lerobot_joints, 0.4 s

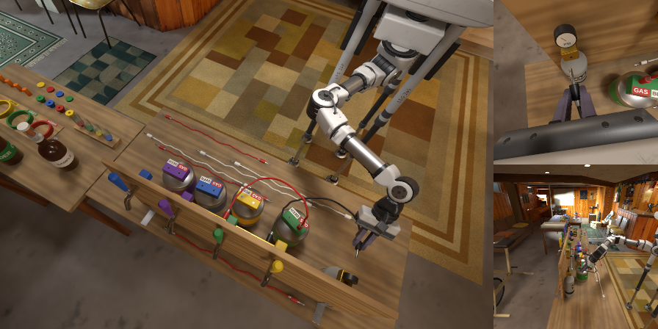R joints 32 92 -85 92 -118 78 62, 896 134 300, 56 -1 -83, 1 -100 2, 16. Torso joints 660. Base. Camera 1206 -157 1085, -44 -17 -88, -46 89 5
{"j1.pos": 31.7, "j2.pos": 91.9, "j3.pos": -85.3, "j4.pos": 92.3, "j5.pos": -118.2, "j6.pos": 78.5, "j7.pos": 61.8, "grip.pos": 15, "t1.pos": 659.7, "forward.pos": 0.0, "left.pos": 0.0, "turn_left.pos": 0.0}

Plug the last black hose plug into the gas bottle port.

{"j1.pos": 30.2, "j2.pos": 89.2, "j3.pos": -87.8, "j4.pos": 88.5, "j5.pos": -121.2, "j6.pos": 75.1, "j7.pos": 61.4, "grip.pos": 0, "t1.pos": 659.8, "forward.pos": 0.1, "left.pos": 0.0, "turn_left.pos": 0.0}
